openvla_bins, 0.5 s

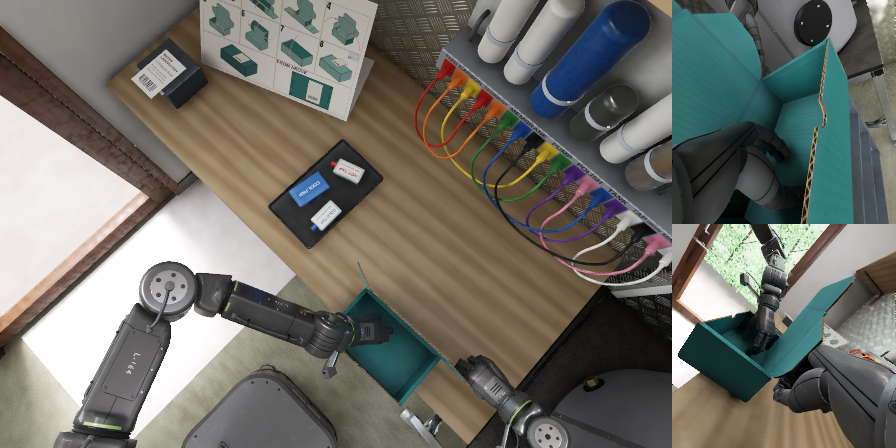R 261 303 920, -23 -4 97, -64 -75 -18, 0, tips 13 38 104, 16 45 105, 6 41 104, -8 34 53, -18 33 48. L 77 252 1013, 2 18 98, -100 3 2, 38, tips 13 -14 104, 19 -64 105, 5 -64 105, -9 -34 55, -18 -32 50. Base. Camera 1059, 0 -22 -98

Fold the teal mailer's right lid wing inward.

97 136 123 140 139 165 0 126 116 133 129 134 131 128 134 131 128 129 126 128 128 126 128 128 128 128 128 128 123 128 129 129 129 127 129 128 128 128 128 128 128 128 128 128 128 128 128
